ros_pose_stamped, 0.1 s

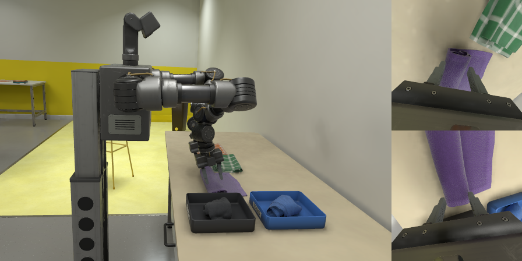R 406 -72 891, 28 3 -96, 96 8 28, 53. L 398 137 888, 25 -3 -97, 97 8 24, 53. Base. Camera 159 -1328 1385, 12 97 -22, 99 -12 5
right_pose: {position: {x: 0.4062, y: -0.0719, z: 0.8915}, orientation: {x: 0.670, y: 0.729, z: 0.104, w: 0.094}}
right_gripper: {position: 0.0530}
left_pose: {position: {x: 0.3981, y: 0.1370, z: 0.8878}, orientation: {x: 0.674, y: 0.728, z: 0.074, w: 0.102}}
left_gripper: {position: 0.0531}
base: {forward: 0.0000, left: 0.0000, turn_left: 0.000}

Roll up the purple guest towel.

right_pose: {position: {x: 0.4016, y: -0.0706, z: 0.8772}, orientation: {x: 0.668, y: 0.727, z: 0.118, w: 0.111}}
left_pose: {position: {x: 0.3925, y: 0.1284, z: 0.8774}, orientation: {x: 0.670, y: 0.725, z: 0.118, w: 0.109}}
